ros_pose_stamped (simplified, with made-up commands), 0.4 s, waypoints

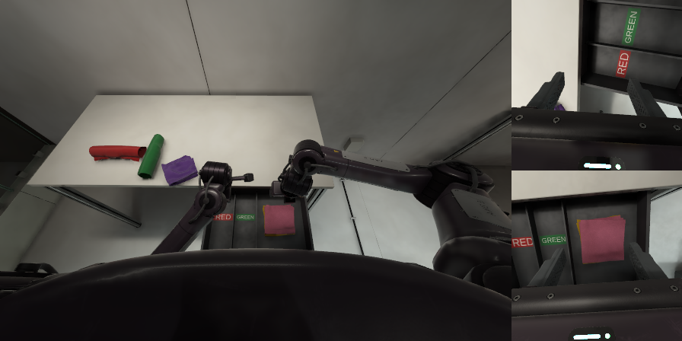R 399 -113 1026, 26 1 -97, 0 -100 -1, 84. L 420 102 1028, 26 0 -97, -97 0 -26, 85. Base. Head 0 58. Camera 122 -7 1641, 53 0 -85, 0 -100 0
right_pose: {position: {x: 0.3988, y: -0.1129, z: 1.0256}, orientation: {x: -0.991, y: 0.002, z: -0.131, w: 0.003}}
right_gripper: {position: 0.0842}
left_pose: {position: {x: 0.4202, y: 0.1020, z: 1.0279}, orientation: {x: -0.700, y: 0.702, z: -0.092, w: 0.094}}
left_gripper: {position: 0.0846}
base: {forward: 0.0000, left: 0.0000, turn_left: 0.000}
head: {pan: 0.000, tilt: 1.014}

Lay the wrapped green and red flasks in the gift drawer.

right_pose: {position: {x: 0.3994, y: -0.1095, z: 1.0259}, orientation: {x: -0.991, y: 0.002, z: -0.131, w: 0.001}}
left_pose: {position: {x: 0.4205, y: 0.1052, z: 1.0272}, orientation: {x: -0.700, y: 0.702, z: -0.093, w: 0.092}}
base: {forward: 0.0197, left: 0.0587, turn_left: 0.001}
head: {pan: 0.000, tilt: 1.012}
